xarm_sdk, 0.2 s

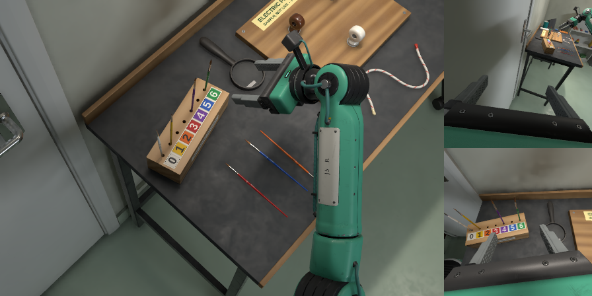R 327 -805 189, 75 15 -65, 20 -98 0, 80. L 471 102 253, 25 -90 -35, -97 -26 -3, 110. Camera 47 -333 1083, 23 -34 -91, -74 -67 6
right.set_servo_cartesian([327.1, -805.3, 188.6, -179.9, -49.7, 11.5])
right.set_gripper_position(618)
left.set_servo_cartesian([471.4, 101.8, 253.4, -175.6, -69.3, -79.2])
left.set_gripper_position(850)

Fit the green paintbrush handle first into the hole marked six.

right.set_servo_cartesian([324.5, -806.1, 193.2, -179.9, -49.7, 11.6])
left.set_servo_cartesian([471.4, 101.6, 253.5, -175.4, -69.4, -79.4])
